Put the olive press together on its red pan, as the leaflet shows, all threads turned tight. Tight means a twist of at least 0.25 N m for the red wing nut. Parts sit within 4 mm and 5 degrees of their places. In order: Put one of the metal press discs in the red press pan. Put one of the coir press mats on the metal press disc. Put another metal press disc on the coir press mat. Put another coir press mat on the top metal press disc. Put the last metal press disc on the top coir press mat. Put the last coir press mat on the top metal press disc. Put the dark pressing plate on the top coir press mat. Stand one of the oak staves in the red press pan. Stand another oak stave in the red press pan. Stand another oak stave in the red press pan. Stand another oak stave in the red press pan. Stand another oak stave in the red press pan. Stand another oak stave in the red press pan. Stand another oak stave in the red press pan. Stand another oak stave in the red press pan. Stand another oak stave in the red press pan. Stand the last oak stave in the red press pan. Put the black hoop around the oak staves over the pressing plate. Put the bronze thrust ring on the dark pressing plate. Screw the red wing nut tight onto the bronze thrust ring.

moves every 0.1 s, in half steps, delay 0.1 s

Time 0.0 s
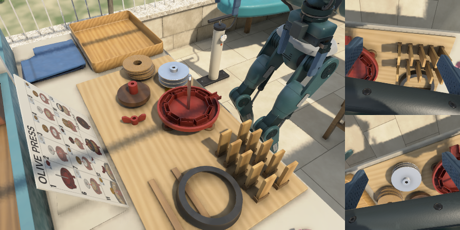C545 R548594481500600500537500407110e540548555 L586598400500600501537500407110e659529397

hold
B503501501
B511505503
B522511507
B534517511
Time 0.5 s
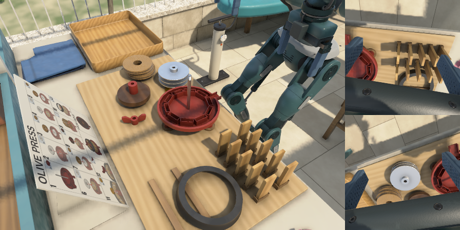C545 R545593477500600500537500407110e536548550 L584598396500600500538500408110e657529394

B543521514
B551525515
B556527517
B560529519
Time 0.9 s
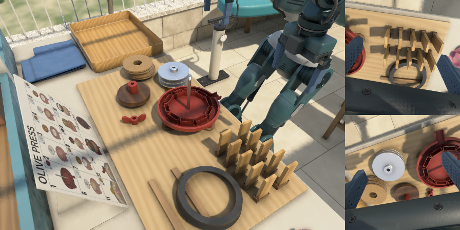C545 R532593456500600500541500409110e520548529 L574598377500600500542500409110e648529378

B561530520
B560530519
B557529518
B552526516
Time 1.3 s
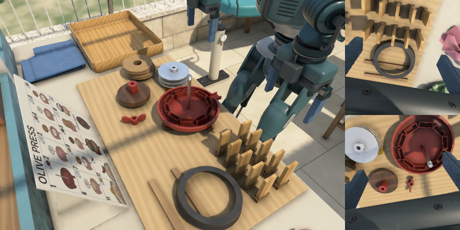C545 R517594428500600500546500411110e502548501 L564599352500600501547500412110e637529357

B545522514
B536517511
B526512508
B514507505
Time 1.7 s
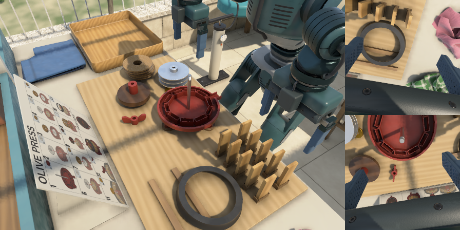C545 R509594411500600500549500413110e491548483 L558599335500600501550501413110e631529344

hold
hold
hold
hold
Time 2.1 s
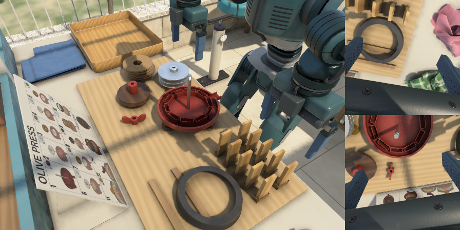C545 R509593410500600500550500413110e490548481 L558598335500600500550500414110e631529343

hold
hold
hold
hold
R499508510501508496460
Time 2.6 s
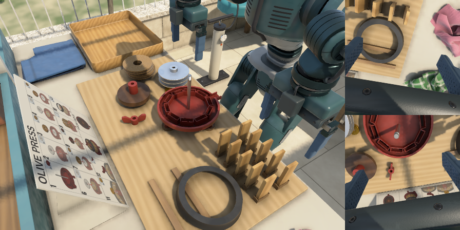C545 R508594410500600500550500413110e490548481 L558598335500600501550500414110e631529343

R497516523504518493460
R495530544506534486460
R494542559507546479461
R492552572506558472500
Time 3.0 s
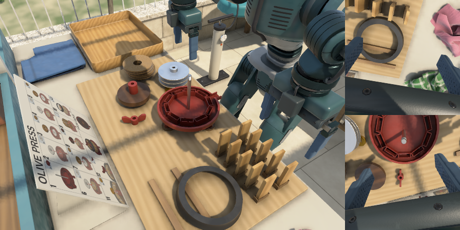C545 R508599417510599503530500404081e487552489 L558598335500600501550501414110e631529343

R492558578506564469500
R491558579502566467500
R492558578499566467500e495550623
R491558576495568466500e509550634
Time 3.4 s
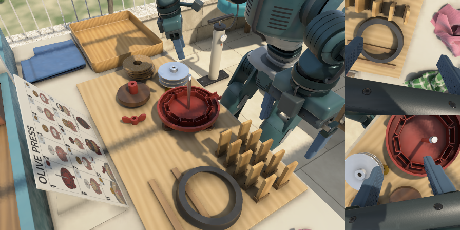C545 R506611434532595494483499401060e483562511 L558598335500600501550501414110e631529343

R488558573490568467500e524552639
R485556571485566470500e543548646
R485556571482566473500e558540642
R482554571480566474500
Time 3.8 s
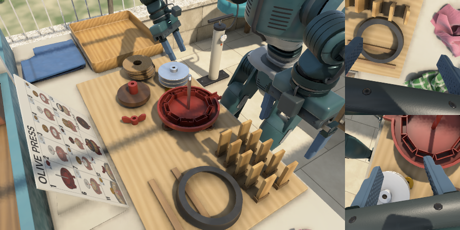C545 R504623449542584466439499421060e491572541 L558599335500600501550501414110e631530343

R480554571478566477500
R478550563476562481500
R480546556477554486500
R483534542483540491500
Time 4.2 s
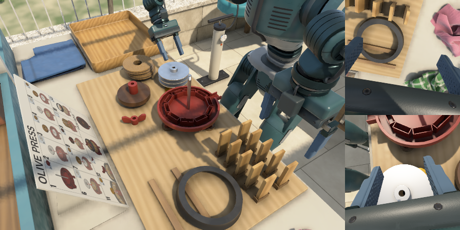C545 R500634462532571437411500455060e510576564 L558598335500600501550501414110e631529343

R488522528490526496500
R494510514496512499500
R499502504499504499500
hold
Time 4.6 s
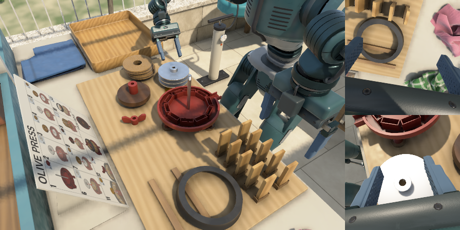C545 R498637466525567430406500466060e515575568 L558598335500600501550500414110e631529343

hold
R501512501
R506526503
R510544504
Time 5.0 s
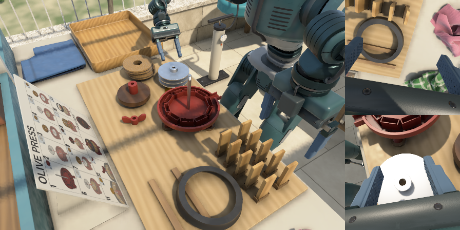C545 R499639467525567430406500466060e515575568 L558598335500600501550500414110e631529343

R511554506
R508554506
R504546504
R501532501499500501500
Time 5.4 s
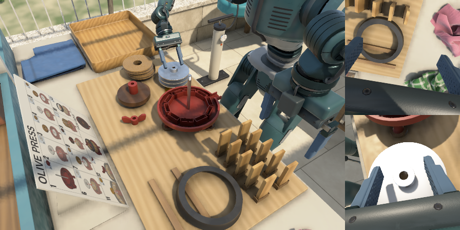C545 R501650468525567430406500466060e513577566 L558598335500600501550500414110e631529343

R500518500
hold
R500502500
R500500500501500499460
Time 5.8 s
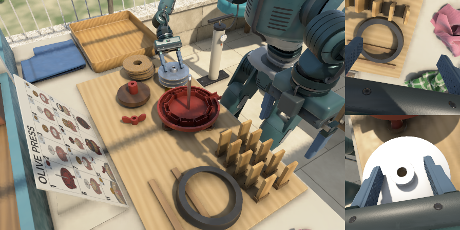C545 R501652468525567430406499466060e512578566 L558598335500600501550500414110e631529343

R500500500500500500460
R500500500500500500460
R500500500500500500460
R500500500500500500463
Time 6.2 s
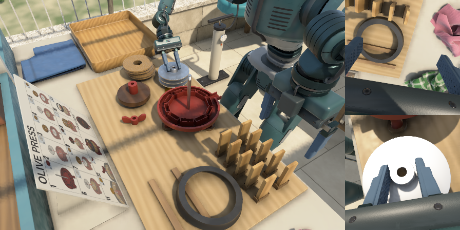C545 R501652468525567430406500466033e512578566 L558598335500600501550500414110e631529343

hold
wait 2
R500492500
R500482497
R504464487
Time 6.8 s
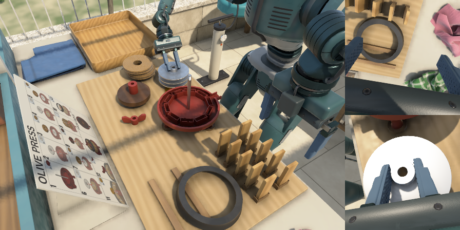C545 R501651467525567430406500466033e513578566 L558598335500600501550500414110e631529343

R507450476
R510434459
R513426445
R516422434
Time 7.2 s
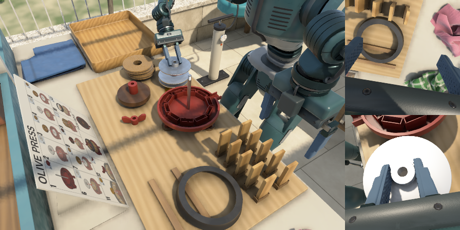C545 R502638460525567430406500466033e511577565 L558598335500600501550500414110e631529343

R518420429e458490463
R520420427
R520422427
R520430424501500499500
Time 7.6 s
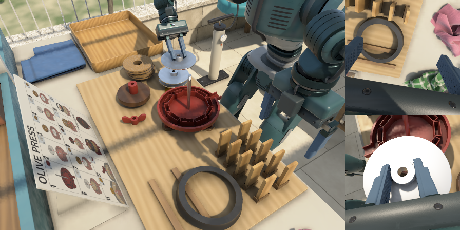C545 R506622444525567430406500466033e502575557 L558598335500600501550500414110e631529343

R520436421
R522452414
R522468408e447480406
R521486410e454482402
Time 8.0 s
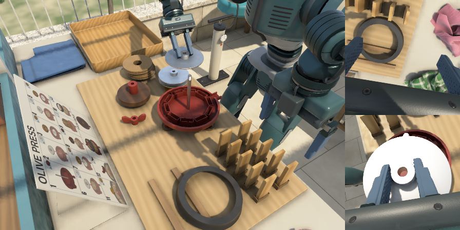C545 R510612427525567430406500466033e490571539 L558598335500600500550500414110e631529343

R519500420e465488411
R515510441
R507514465
R503512486
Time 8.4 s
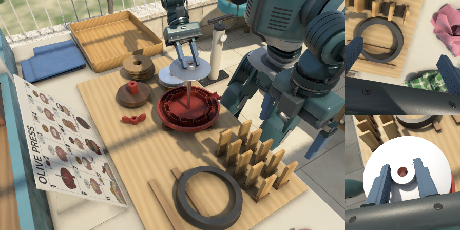C545 R513613413525567430406500466033e485570525 L558598334500600501550500414110e631530343

R501510496
hold
hold
hold
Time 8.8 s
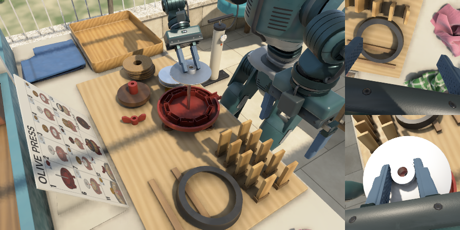C545 R514614413525567430406500466033e485571524 L558598335500600501550500414110e631530343

R499500501
R496504499
R494506497
R497508497
R499508499
R499510499
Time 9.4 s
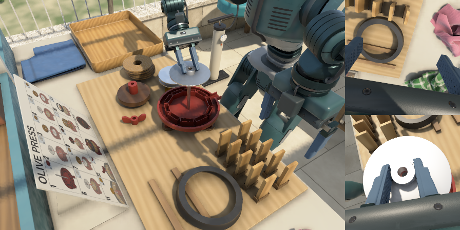C545 R513616412525567430406500466033e484572524 L558598335500600501550500414110e631530343

R500510500
R500510500
R500510500
R500510500
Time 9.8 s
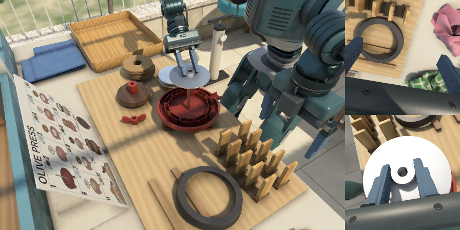C545 R513618412525567430406500466033e484573523 L558598335500600501550500414110e631530343

R500510500
R500510500
R500510500
R500510500
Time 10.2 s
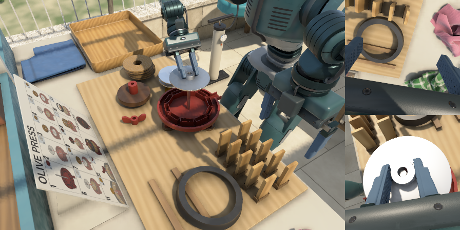C545 R513620412525567430406500466033e484574523 L558598335500600501550500414110e631530343

R500510500
R500508500
R500506500
hold
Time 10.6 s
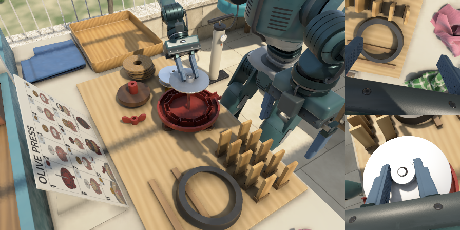C545 R513622412525567430406500466033e484575523 L558598335500600501550500414110e631530343

hold
hold
R500514500
R500534500
R500562500
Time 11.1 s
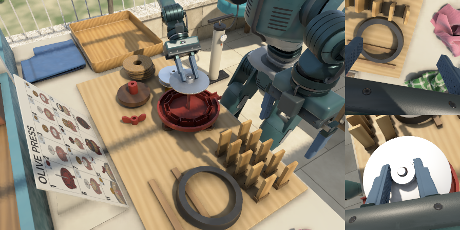C545 R513625412525567430406500466033e484576523 L558598335500600501550500414110e631530343

R497582500e501536490
R497594500e502538487
R499594499
R499582499
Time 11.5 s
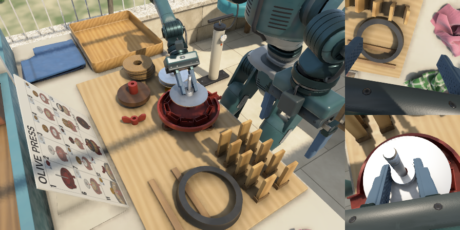C545 R513642412525567430406500466033e485585520 L558598335500600500550500414110e631529343

R499564499
R499540499
R497520497
hold
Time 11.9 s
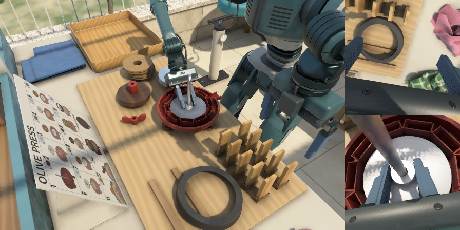C545 R513654412525567430406500466033e485590519 L558598335500600501550500414110e631529343

hold
R500500500
hold
hold
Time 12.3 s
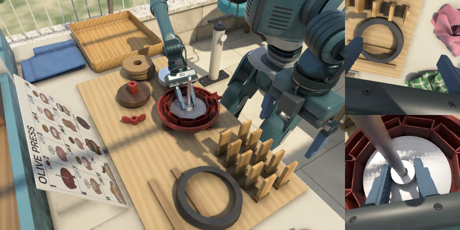C545 R513654412525567430406500466033e485590519 L558598335500600501550500414110e631529343

hold
R500500500501500499514
hold
hold
hold
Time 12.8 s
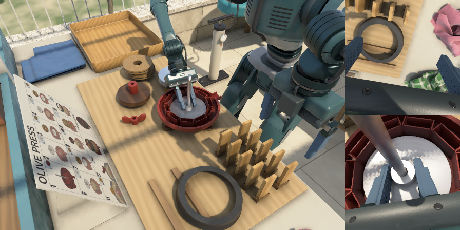C545 R513654412525567430406500466033e485590519 L558598335500600501550500414110e631529343

hold
hold
hold
hold
hold
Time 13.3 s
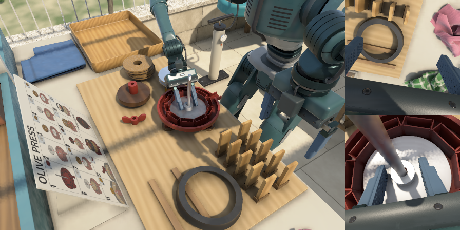C545 R513654412525567431406500466047e485590519 L558598335500600501550500414110e631529343

hold
R497492506
R494482511
R490468524499500501500
R484458535
